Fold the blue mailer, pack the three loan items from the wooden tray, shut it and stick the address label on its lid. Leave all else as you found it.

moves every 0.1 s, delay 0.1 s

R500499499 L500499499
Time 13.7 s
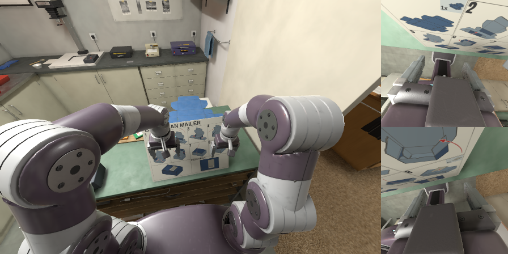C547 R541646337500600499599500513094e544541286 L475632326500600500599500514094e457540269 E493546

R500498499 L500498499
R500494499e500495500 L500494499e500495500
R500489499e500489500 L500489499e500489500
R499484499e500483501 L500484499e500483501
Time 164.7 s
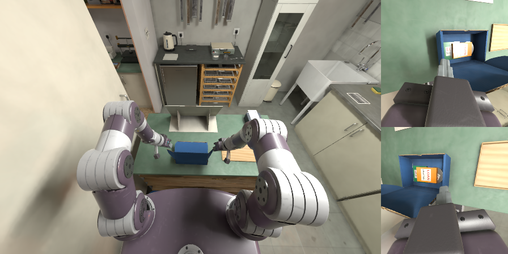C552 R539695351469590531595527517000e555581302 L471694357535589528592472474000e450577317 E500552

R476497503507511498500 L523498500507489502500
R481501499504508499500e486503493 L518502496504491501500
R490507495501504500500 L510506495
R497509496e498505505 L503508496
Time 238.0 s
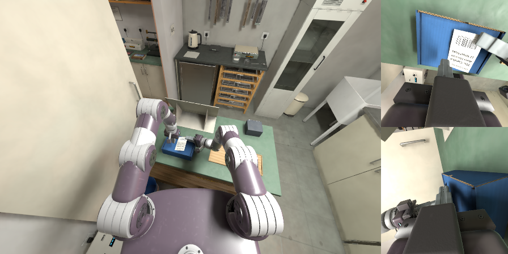C552 R493711383414526543523597488000e545629335 L473704372500600500597500475000e466589333 E500552

R504507499 L524522493
R503504499 L521522493
L512516495
L505512497
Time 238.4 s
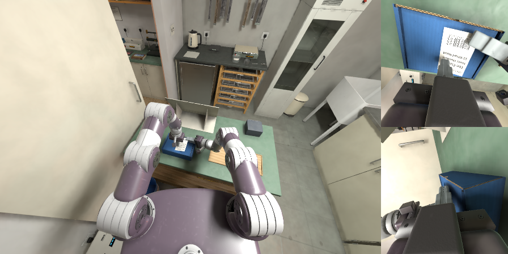C552 R494713383413526543523597488000e546633335 L480712369500600499597500475000e471595333 E500552

R499499498 L501510498
L501510498
L501510499
L501507499
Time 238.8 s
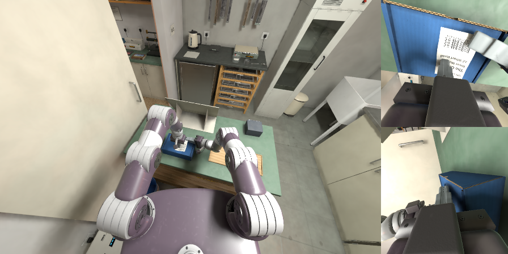C552 R494713383414526543524596488000e546633335 L481716369500600500597500475000e473599334 E500552

hold
hold
R500498499500499501512 L501505499
R500496499 L501504499
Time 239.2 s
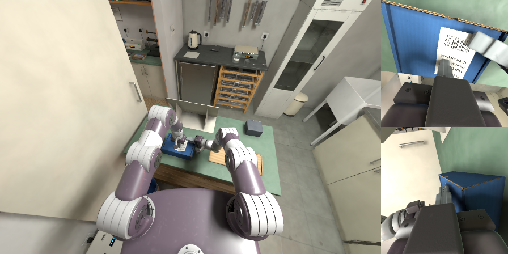C552 R494714384414527544524596489000e546633335 L481716370500600500597500474000e473599335 E500552

hold
R501498498
R504498497
R507498496
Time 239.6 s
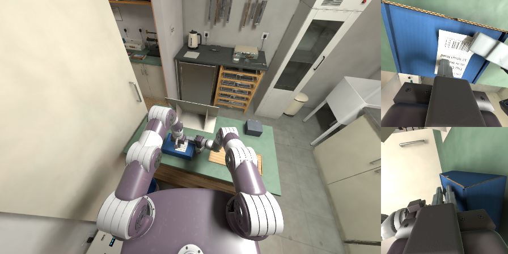C552 R494713383413526543523597489012e546632335 L481717370500600499597500474000e473600335 E500552

R509498495
R510498494
R511498494
R512496494500500500528
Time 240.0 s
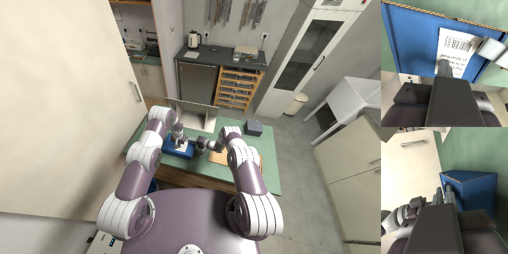C552 R498712381413526543523597489012e549631336 L481717370500600499597500474000e473600335 E500552

R523486492
R535474488500500500537 L500502498
R540471486499502499500 L500497498
R540472486498505498500 L499492497
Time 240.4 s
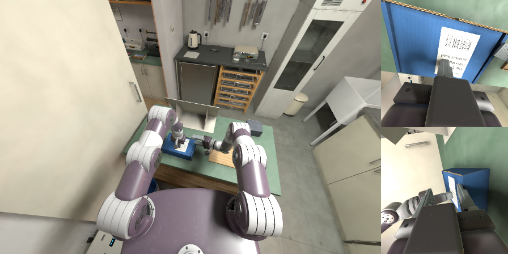C552 R509705377414526544523597488060e556624336 L482716370500600500597500474000e473600335 E500552

R535475485497510497500 L497490492
R532477485496515496500 L495494486
R530479485496517495500 L496503488
R530480485496517494500 L498510495
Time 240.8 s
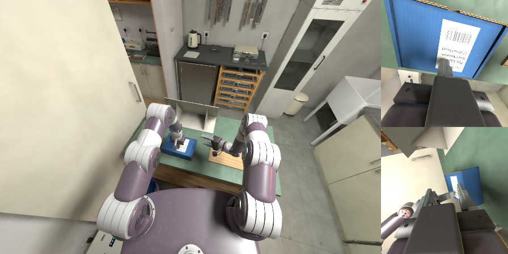C552 R524695372424533557526595480060e566609333 L480714366500600500597500475000e472595333 E500552

R531480486495517494500 L499509498
R530482487495517495500
R518489492497511497500 L499497499
R506496497 L502493499
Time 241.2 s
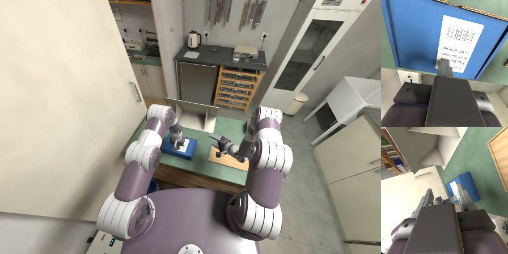C552 R537687367443542570527591467060e571595329 L480716366500600500597500475000e472597334 E500552

L516491496
L529495491
L524503491
L510509495
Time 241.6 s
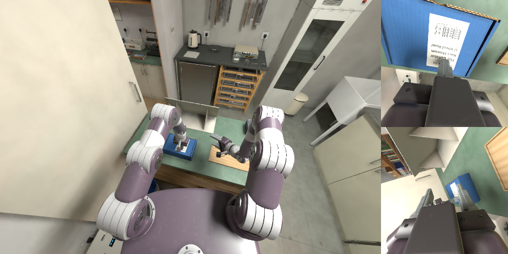C552 R537687366444543571527590467060e572593327 L488714363500600500597500474000e477595332 E500552

L500508499
hold
L498497500
L499493503
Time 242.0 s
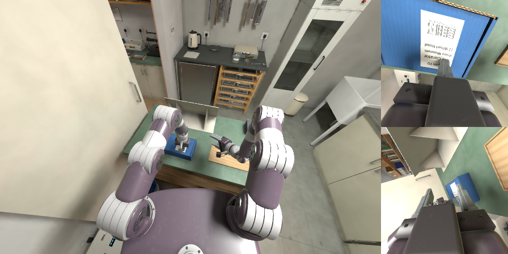C552 R537687367444542571527591467060e571593328 L489716363500600499597500475000e478597333 E500552

L504491518
L508494530
L506503522
L502510509
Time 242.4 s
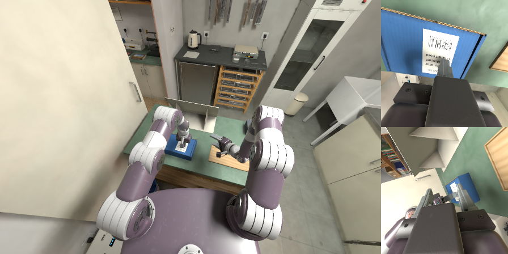C552 R537687366444543571527590467060e571593328 L491714371500600500597500475000e478599333 E500552

L499508500
hold
L499496498
L496491499
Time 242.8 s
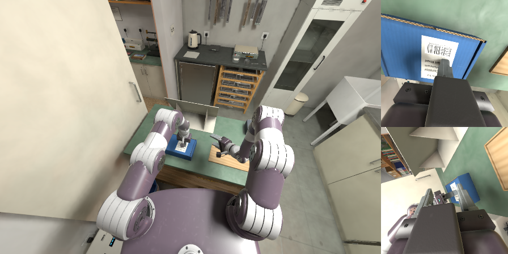C552 R537687366444543571527590467060e571593328 L491717372500600500597500475000e478603333 E500552

L482490504
L470495507
L475504505
L489510501
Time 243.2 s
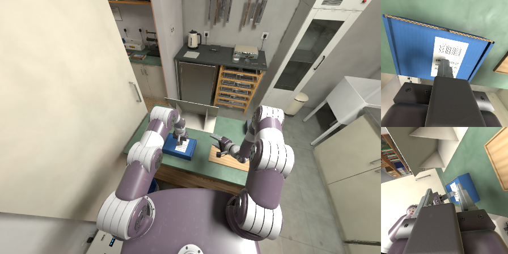C552 R537687366444543571527591467060e571593328 L483714374500600500597499475000e474600334 E500552

L498508499
hold
L500496499
L501491502
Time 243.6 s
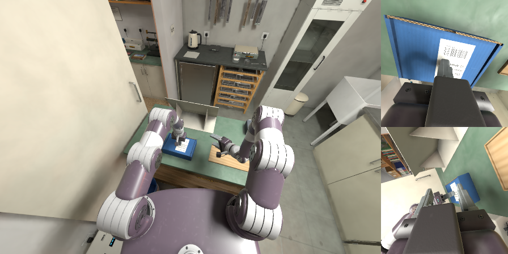C552 R537687366444543571527590467060e571593328 L482717375500600500597500474000e472603335 E500552

L505490517
L508493529
L506497523
hold
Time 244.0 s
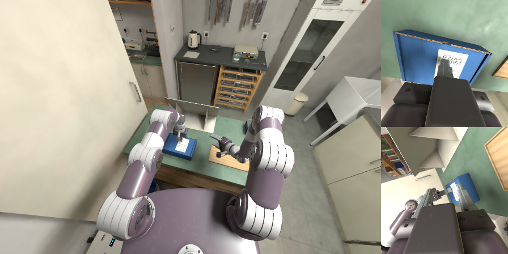C552 R537687366444543571527590467060e571593328 L485714383500600499597500474000e473605335 E500552

hold
hold
hold
hold
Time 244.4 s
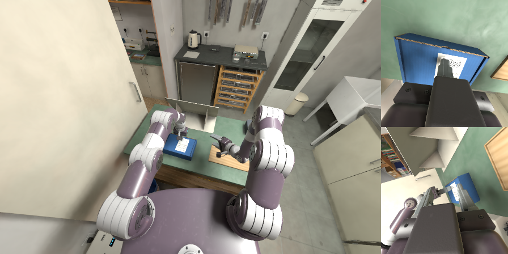C552 R537687366444543571527590467060e571593328 L485714384500600500597500474000e473607335 E500552

L499499500
L498499500
hold
hold
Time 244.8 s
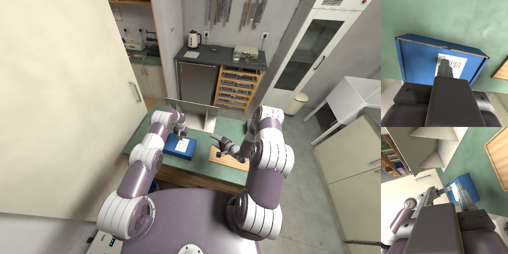C552 R537687366444543571527590467060e571593327 L485714384500600500597500474000e473607335 E500552

hold
L499506499
L499512499
L499509499
L500501499
